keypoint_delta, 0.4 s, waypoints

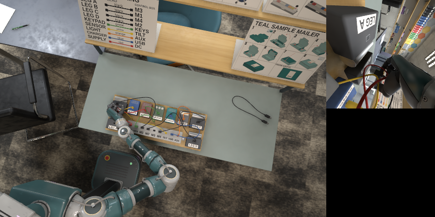R -276 1194 233, 16 41 90, -98 1 17, 5, tips 19 32 107, 18 60 109, 6 45 62, -10 43 56, -22 42 51. Base. Camera 2155, -1 99 16, 100 1 0

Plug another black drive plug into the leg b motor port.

R500500504495499500506499499t502525484i505476482m500500500r500500500l500500500 B500500500
